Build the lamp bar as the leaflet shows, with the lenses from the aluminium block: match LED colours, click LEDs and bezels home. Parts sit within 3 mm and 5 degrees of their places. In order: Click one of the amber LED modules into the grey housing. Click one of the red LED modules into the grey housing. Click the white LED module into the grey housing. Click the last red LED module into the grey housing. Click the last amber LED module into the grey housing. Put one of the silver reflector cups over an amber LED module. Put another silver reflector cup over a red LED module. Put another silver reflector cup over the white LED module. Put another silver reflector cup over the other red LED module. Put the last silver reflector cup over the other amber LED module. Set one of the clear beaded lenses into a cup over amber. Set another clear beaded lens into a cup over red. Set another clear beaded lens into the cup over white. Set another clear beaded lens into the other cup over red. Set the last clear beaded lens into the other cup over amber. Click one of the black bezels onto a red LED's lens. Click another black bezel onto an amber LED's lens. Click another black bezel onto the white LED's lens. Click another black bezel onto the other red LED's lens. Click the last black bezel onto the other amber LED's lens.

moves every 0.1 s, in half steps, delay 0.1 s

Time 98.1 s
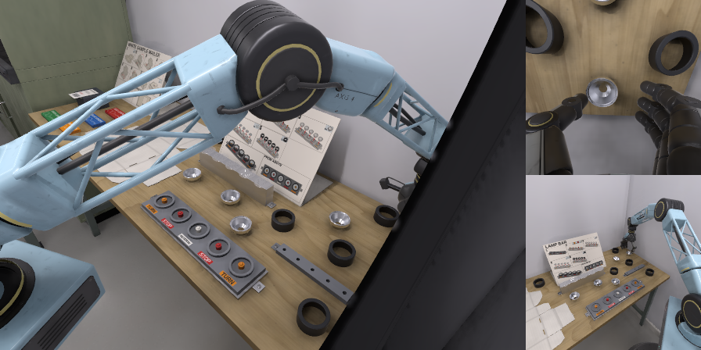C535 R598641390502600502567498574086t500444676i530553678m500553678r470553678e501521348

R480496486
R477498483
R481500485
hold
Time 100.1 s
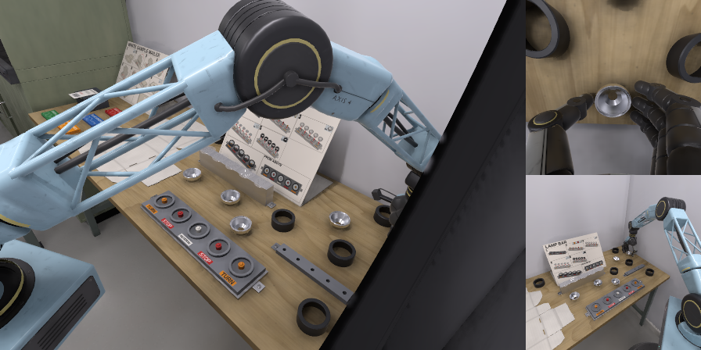C535 R594647387502600502567498574064t500454676i530542678m500542678r470542678e501520346

Rt500505500i500495500m500495500r500495500
Rt500501500i500495500m500499500r500495500
Ri500495500r500495500
Rt500499500i500495500r500495500
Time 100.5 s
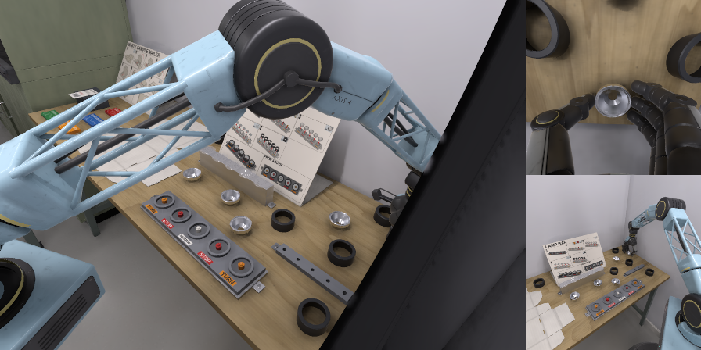C535 R594647387502600502567498574060t500457676i530536678m500540678r470536678e501520346

Ri500495500r500495500
Ri500495500r500495500
Ri500495500r500495500
Ri500495500r500495500
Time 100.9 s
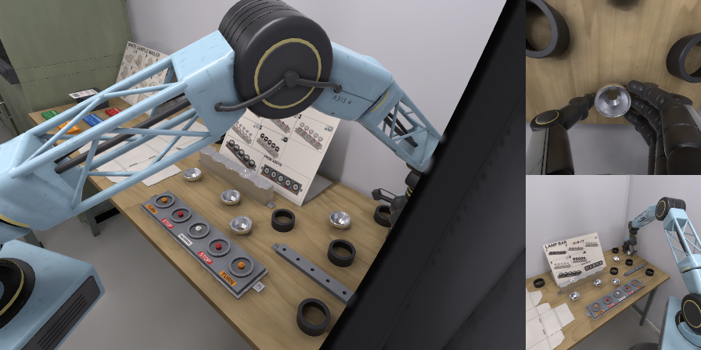C535 R594647387502600502567498574061t500456676i530531678m500540678r470531678e501520346

Ri500495500r500495500
Ri500495500r500495500
Ri500495500r500495500
Ri500501500r500495500
